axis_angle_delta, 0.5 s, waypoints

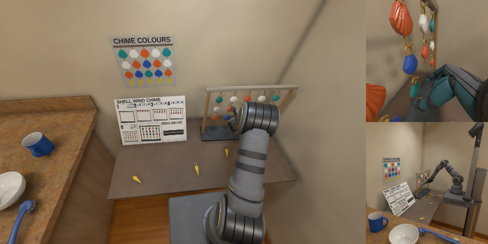R 564 -271 178, 73 -7 -68, -8 -100 1, 33, tips 13 8 104, 12 71 105, 6 37 62. Base. Head -7 49. Camera 18 149 820, 66 -8 -75, -12 -99 0

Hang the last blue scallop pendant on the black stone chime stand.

position: -11.9 3.1 -2.1; rotation: -0.26 0.91 0.32 28.3; gripper: 3.4; thumb: 0.0 0.0 0.0; index: 0.0 0.0 0.0; middle: 0.0 0.0 -0.1
base: 0.0 0.0 0.0
